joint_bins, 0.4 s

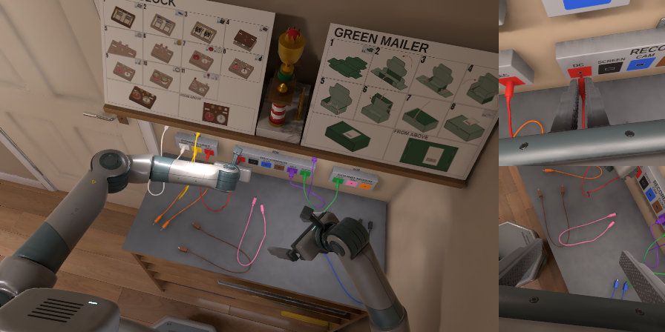R joints 33 63 -3 133 97 -99 -4, 461 -324 341, 27 43 -86, 85 -53 0, 128. L joints 81 0 -104 75 39 -70 91, 776 -106 140, 68 -1 -73, -1 -100 0, 12. Torso joints 765. Base. Camera 81 -250 1285, 52 8 -85, 21 -98 4

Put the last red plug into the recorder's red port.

129 128 127 127 128 128 127 255 129 124 124 115 131 137 124 0 128 128 128 128
